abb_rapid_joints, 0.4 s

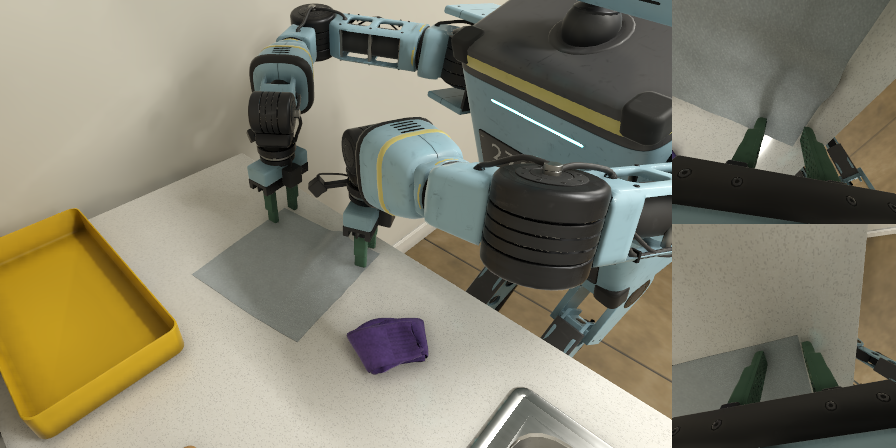R joints 118 56 -102 113 -90 82 -56, 458 -278 928, 0 0 -100, -93 -38 0, 43. L joints 122 -4 -104 95 -83 75 47, 375 -98 926, 0 0 -100, -76 -64 0, 42. Torso joints 434. Base. Camera 694 385 1463, -36 -68 -64, -88 47 0
T_ROB_R: MoveAbsJ [118.3,56.4,-101.6,112.7,-90.4,82.1,-56.3], vmax, fine, tool0;
T_ROB_R: g_MoveTo 43.1;
T_ROB_L: MoveAbsJ [121.8,-3.7,-103.6,95.4,-82.7,75.3,47.3], vmax, fine, tool0;
T_ROB_L: g_MoveTo 42.1;
Set_torso [433.9];
Set_base [0.0,0.0,0.0];

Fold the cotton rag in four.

T_ROB_R: MoveAbsJ [117.4,56.0,-101.7,111.8,-91.0,81.1,-56.7], vmax, fine, tool0;
T_ROB_R: g_MoveTo 32.3;
T_ROB_L: MoveAbsJ [121.3,-3.4,-104.2,95.2,-83.3,74.9,47.0], vmax, fine, tool0;
T_ROB_L: g_MoveTo 35.1;
Set_base [0.1,0.0,0.0];
